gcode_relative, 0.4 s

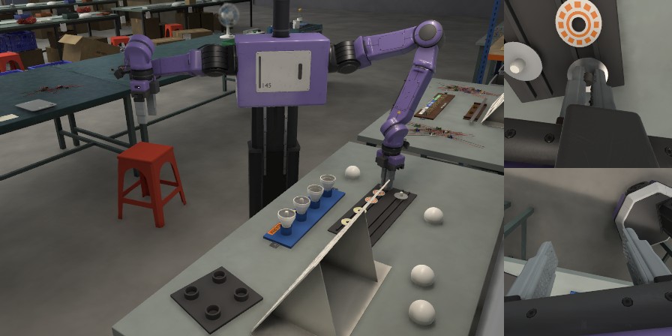R 310 -470 328, 0 0 -100, -97 24 0, 75. L 298 372 33, 0 0 -100, -92 -40 0, 11. Base. Camera 1653 -230 770, -90 7 -43, 8 100 -1

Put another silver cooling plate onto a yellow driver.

T2 G91 G1 X6.8 Y-15.4 Z35.1 A0.0 B0.0 C0.0 S7.8
